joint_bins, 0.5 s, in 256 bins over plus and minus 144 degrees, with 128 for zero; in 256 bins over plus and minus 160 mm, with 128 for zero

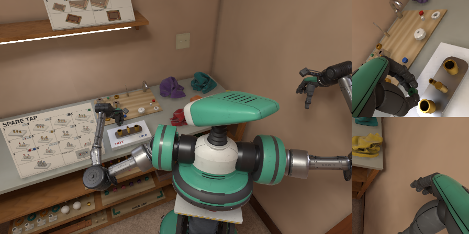R joints 52 108 11 112 113 -97 25, 331 -372 388, 0 0 -100, 100 0 0, 96, tips 15 -12 123, 21 106 124, 4 106 125, -13 107 122, -28 104 102. L joints 131 130 -98 121 84 -77 -4, 318 535 113, 0 0 -100, -100 -8 0, 9, tips 16 -36 123, 24 -59 125, 7 -61 125, -10 -43 56, -22 -41 51. Torso joints 210. Base. Camera -492 74 920, 75 12 -66, 16 -99 0

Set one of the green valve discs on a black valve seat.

128 128 128 128 128 128 128 255 128 128 128 128 128 128 128 128 128 128 128 128 128 128 128 128 131 129 130 128 128 128 0 128 130 129 128 126 129 128 127 129 128 128 128 128 128 128 128 128 128 128
